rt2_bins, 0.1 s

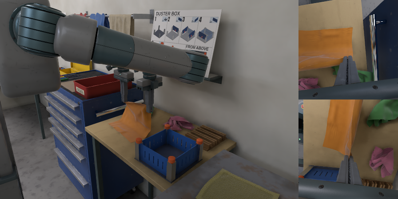R 544 -24 991, 0 0 -100, 99 12 0, 2. L 518 189 985, 0 0 -100, -12 99 0, 2. Base. Camera -32 -847 1428, 54 77 -36, 82 -57 1

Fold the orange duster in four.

0 127 128 127 128 128 128 248 127 128 127 128 128 128 254 128 128 128
